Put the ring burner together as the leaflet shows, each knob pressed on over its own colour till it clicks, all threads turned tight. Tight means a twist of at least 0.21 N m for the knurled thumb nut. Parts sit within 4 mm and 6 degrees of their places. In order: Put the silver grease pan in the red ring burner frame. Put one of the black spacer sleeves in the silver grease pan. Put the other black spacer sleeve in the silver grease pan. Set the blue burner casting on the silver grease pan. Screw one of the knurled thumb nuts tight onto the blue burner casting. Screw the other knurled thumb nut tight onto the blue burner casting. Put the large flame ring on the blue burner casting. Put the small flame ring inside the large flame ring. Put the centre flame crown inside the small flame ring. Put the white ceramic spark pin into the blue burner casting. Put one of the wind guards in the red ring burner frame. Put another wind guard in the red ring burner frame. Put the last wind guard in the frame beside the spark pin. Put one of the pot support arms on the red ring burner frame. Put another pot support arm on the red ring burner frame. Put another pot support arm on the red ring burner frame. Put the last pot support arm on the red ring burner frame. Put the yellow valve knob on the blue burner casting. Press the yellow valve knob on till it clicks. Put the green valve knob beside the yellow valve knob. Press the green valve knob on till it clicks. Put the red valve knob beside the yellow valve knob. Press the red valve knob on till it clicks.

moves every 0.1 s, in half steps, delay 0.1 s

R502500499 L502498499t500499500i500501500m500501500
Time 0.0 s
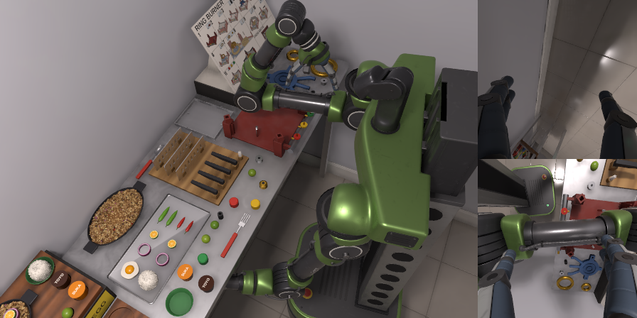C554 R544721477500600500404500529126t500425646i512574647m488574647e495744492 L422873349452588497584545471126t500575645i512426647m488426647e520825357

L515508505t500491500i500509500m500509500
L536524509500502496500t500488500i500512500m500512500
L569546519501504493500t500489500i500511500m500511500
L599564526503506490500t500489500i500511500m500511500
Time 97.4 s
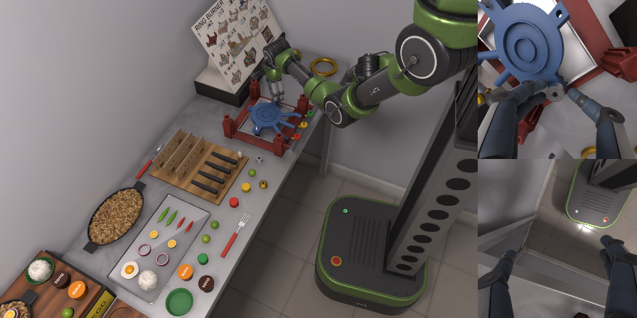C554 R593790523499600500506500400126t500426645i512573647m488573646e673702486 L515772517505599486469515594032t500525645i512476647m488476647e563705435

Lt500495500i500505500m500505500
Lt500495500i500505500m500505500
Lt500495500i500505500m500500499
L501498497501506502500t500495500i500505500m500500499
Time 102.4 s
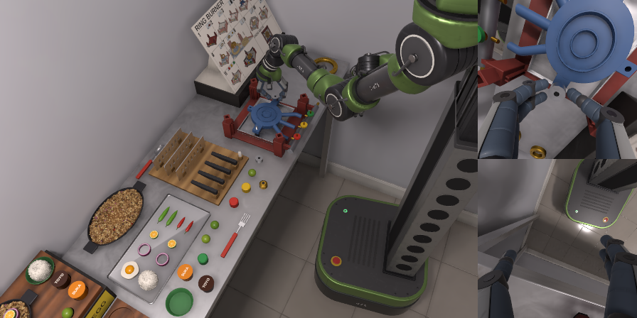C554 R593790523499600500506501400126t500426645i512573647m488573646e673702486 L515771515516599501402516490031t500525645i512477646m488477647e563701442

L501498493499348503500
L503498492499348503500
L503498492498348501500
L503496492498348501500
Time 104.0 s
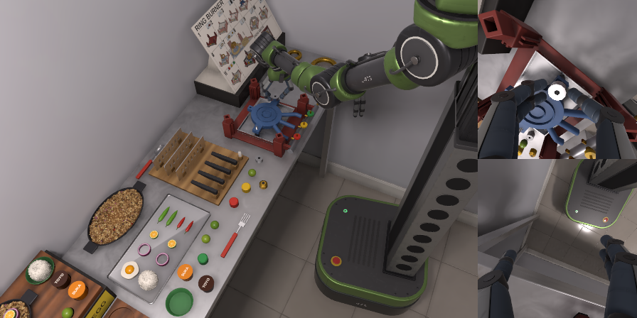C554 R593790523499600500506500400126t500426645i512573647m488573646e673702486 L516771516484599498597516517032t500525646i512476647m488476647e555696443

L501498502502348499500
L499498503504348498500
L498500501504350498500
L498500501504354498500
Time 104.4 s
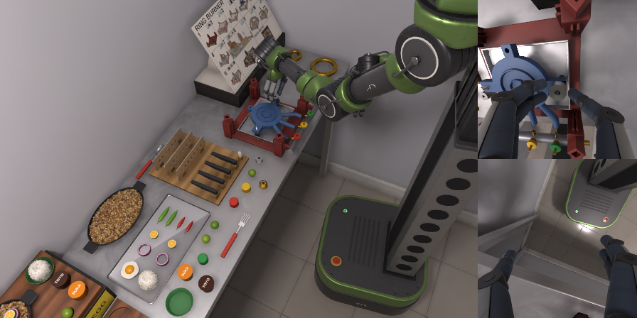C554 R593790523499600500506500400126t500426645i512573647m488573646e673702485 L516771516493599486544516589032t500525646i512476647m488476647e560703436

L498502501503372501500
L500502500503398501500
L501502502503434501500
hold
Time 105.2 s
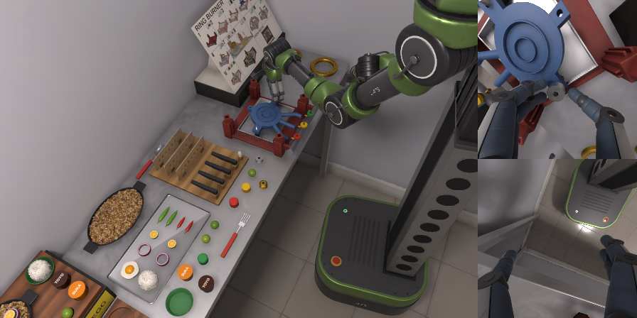C554 R593790523499600500506500400126t500426645i512573647m488573646e673702486 L516772516504599486469515594032t500525646i512476647m488476647e563705434

Lt500495500i500505500m500505500
Lt500494500m500506500
Lt500494500i500505500m500506500
Lt500494500i500505500m500506500
Lt500497500i500506500m500507500
L501498497500506500500t500495498i500504499m500505498
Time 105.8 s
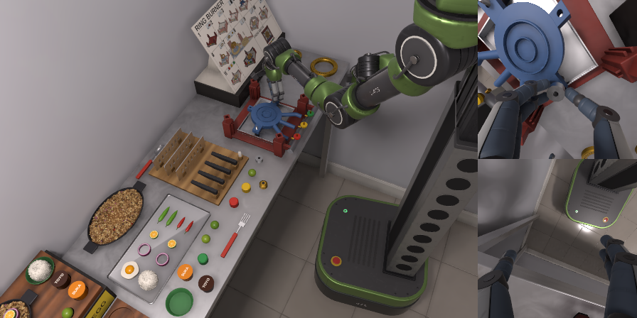C554 R593790523499600500506500400126t500426645i512573647m488573646e673702486 L516772516504599486469515594021t500519646i512481647m488482648e563705434

L501498497500528500500t500487494i500510496m500511495
L503498497500556500500t500478489i500516493m500516492
L503498497500592500500t500476488i500517492m500518492
L505498496500620500500t500477489i500516493
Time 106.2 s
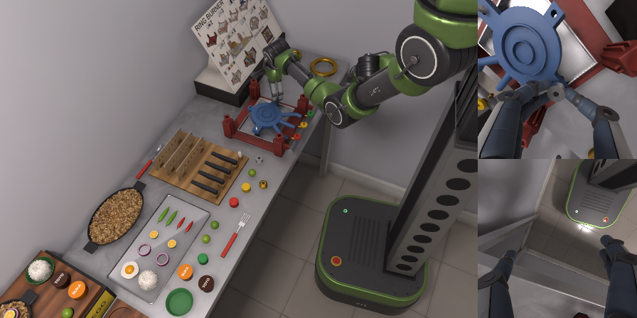C554 R593790523499600500506500400126t500426645i512573647m488573646e673702486 L516772516502599485486515598017t500518645i512484646m488484646e562704435

L507496495502640499500
L506496493502648499500t500478490i500515494
L506496493502652499500
L503496492502652499500
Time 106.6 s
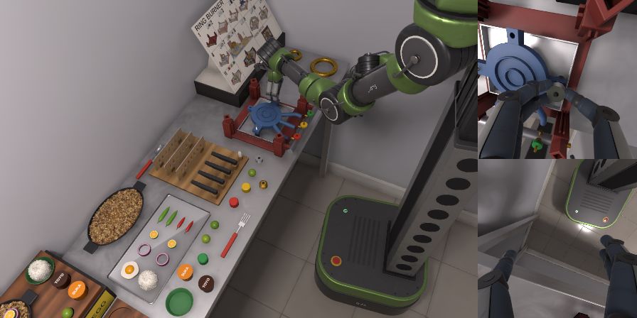C554 R593790523499600500506500400126t500426645i512573647m488573646e673702486 L516772516491599487556516582016t500518645i512484646m488484646e558701438

L503496492501654497500
L503496490501654497500
L501496491499654498500
L499496492499652498500
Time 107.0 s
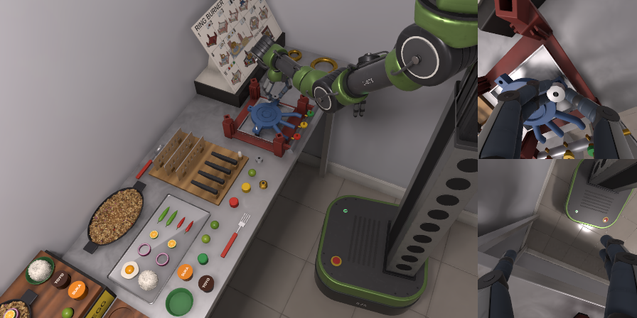C554 R593790523499600500506501400126t500426645i512573647m488573646e673702486 L516772516485599499598515514016t500518645i512484646m488484646e554695444

L498496490497652499500
L496496491497652499500
L496496491498652501500
L495496493498652501500
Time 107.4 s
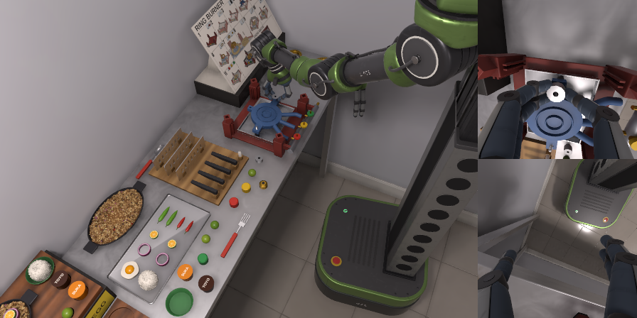C554 R593790523499600500506501400126t500426645i512573647m488573646e673702486 L516773515489599511576515437016t500517645i512484646m488484646e553689451

L495496493498652501500
L494496496498652501500
L494496496499652503500
L495496498499654503500
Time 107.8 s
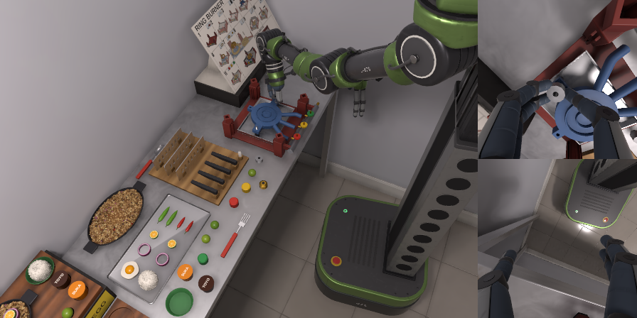C554 R593790523499600500506501400126t500426645i512573647m488573646e673702486 L516773515501599516506516401016t500517645i512484646m488484646e556690451

L495496498500652504500
L496496500500652504500
L496496500500652504500
L496496502499652503500
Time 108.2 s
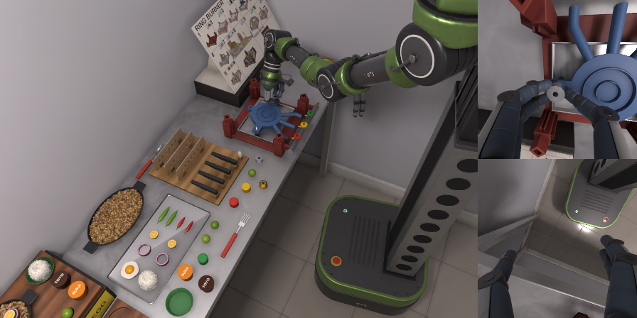C554 R593790523499600500506500400126t500426645i512573647m488573646e673702485 L515773515512599511431516429016t500517645i512484646m488484646e561696446

L498496501501652502500
L499496503501652502500
L501496502502652504500
L503496501502648504500
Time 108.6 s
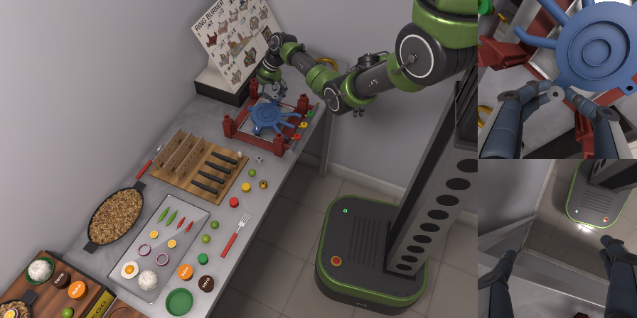C554 R593790523499600500506500400126t500426645i512573647m488573646e673702485 L515773516516599498401516504016t500517645i512484646m488484646e564702440

L503496501503628503500
L502496499503602501500
L502496499503566501500
hold
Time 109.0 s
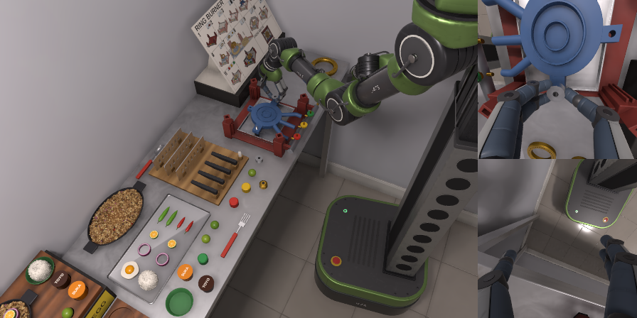C554 R593790523499600500506500400126t500426645i512573647m488573646e673702486 L515773516512599490422515561016t500517645i512484646m488484646e565704436

hold
hold
hold
hold
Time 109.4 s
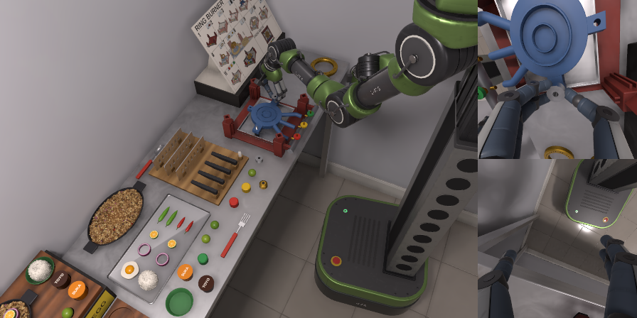C554 R593790523499600500506500400126t500426645i512573647m488573646e673702486 L515773516510599489432515572016t500517644i512484646m488484646e565705435

hold
hold
L501494497
L500494496
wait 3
L500494496500502500500t500485494i500511496m500512495
L500492496500498500500t500497499i500503499m500503499
L500490496500474500500t500501500i500499500m500499500
L500488496500442500500t500502500i500498500m500498500
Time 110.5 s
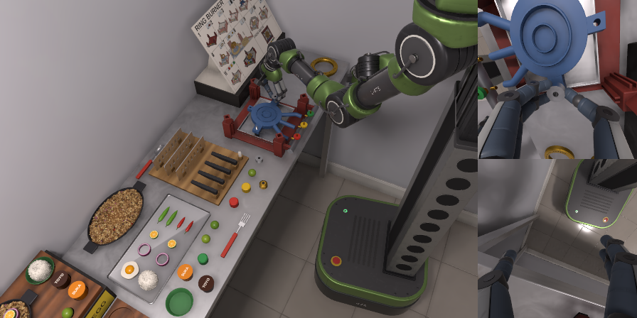C554 R593790523499600500506500400126t500426645i512573647m488573646e673702486 L515772516510599489432515571018t500519645i512483646m488483647e565705435

L498490494500406500500t500502500i500496500m500497500
L500494494500378500500t500504500i500495500m500495500
L500498494498360501500t500504500i500495500m500495500
L500498494498352501500
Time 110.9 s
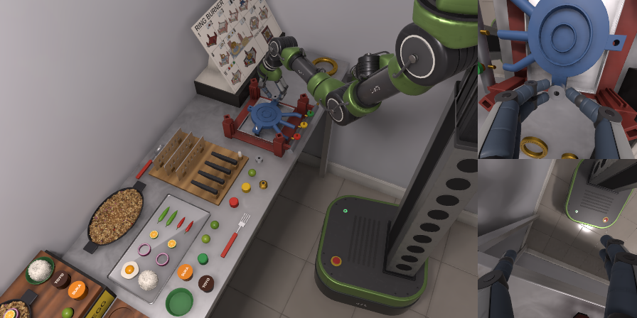C554 R593790523499600500506501400126t500426645i512573647m488573646e673702486 L515771515514599494409516538025t500522645i512480646m488480647e565704437

L498498494499350503500
L498498494499348503500
L500498494499348503500
L501498493498348501500
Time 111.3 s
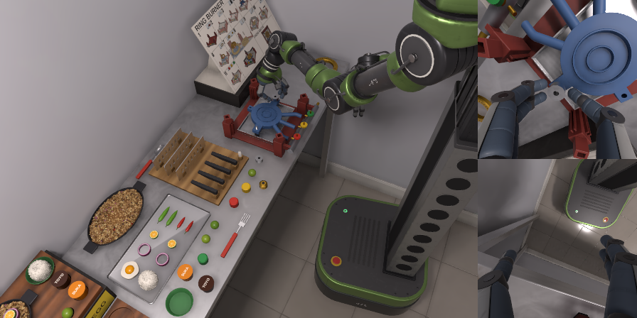C554 R593790523499600500506500400126t500426645i512573647m488573646e673702486 L515771515514599507414516451032t500525645i512476646m488476647e561698445

L503498492498348501500
L503496492498348501500
L504496494497348499500
L504496494497350499500
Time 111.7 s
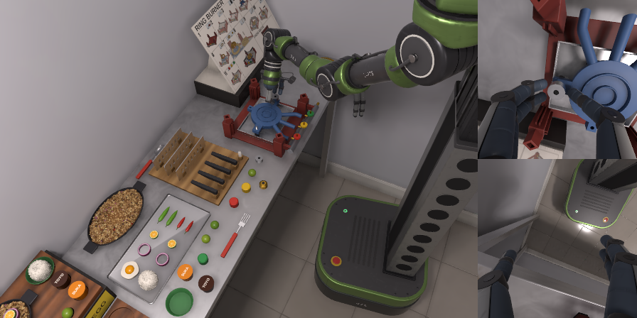C554 R593790523499600500506500400126t500426645i512573647m488573646e673702486 L516771515504599515479516404032t500525645i512476646m488476647e557691450

L505498496497350499500
L505498496497350499500
L506498498497348499500
L506498498497348499500
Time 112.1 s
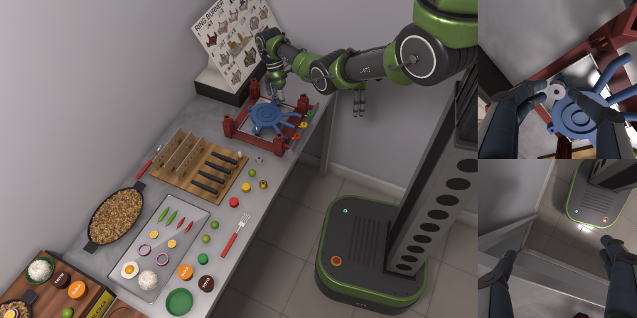C554 R593790523499600500506500400126t500426645i512573647m488573646e673702486 L516771515492599513556516419032t500525645i512476646m488476647e553689451

L504498498499348498500
L504498500499348498500
L504498500501348497500
L504498500501348497500
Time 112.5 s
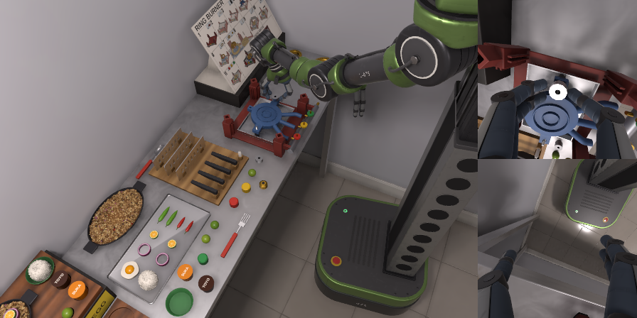C554 R593790523499600500506500400126t500426645i512573647m488573646e673702486 L516771516485599502598516487032t500525645i512476646m488476647e554694446

L502498499501348497500
L502498499501348497500
L500498500501348497500
L501498502502348499500
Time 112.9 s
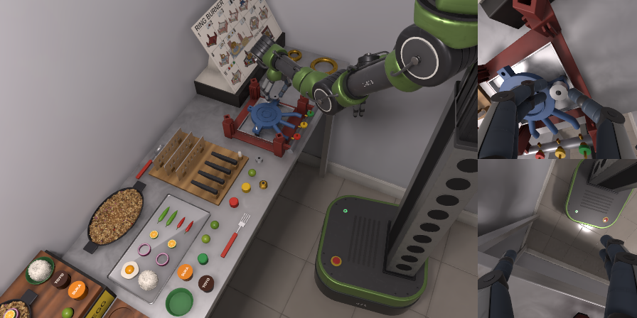C554 R593790523499600500506500400126t500426645i512573647m488573646e673702486 L516771516487599491582515555032t500525645i512476646m488476647e556699440

L501500502502348499500
L501500502503354501500
L501502502503372501500
L500502500503398501500
